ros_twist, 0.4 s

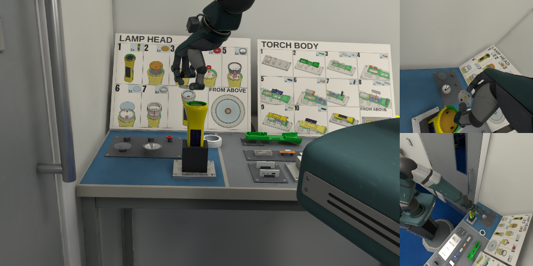R 573 115 184, 0 5 -100, 99 12 1, 18, tips 17 23 107, 17 69 108, 6 44 69. Camera -135 470 372, 82 -45 -34, -47 -88 4

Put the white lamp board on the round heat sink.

twist: {linear: {x: -0.085, y: -0.011, z: -0.016}, angular: {x: 0.00, y: 0.00, z: 0.00}}
gripper: {position: 0.016}
thumb: {thumb_x: 0.000, thumb_y: 0.000, thumb_z: 0.000}
index: {index_x: 0.000, index_y: 0.000, index_z: 0.000}
middle: {middle_x: 0.000, middle_y: 0.000, middle_z: 0.000}
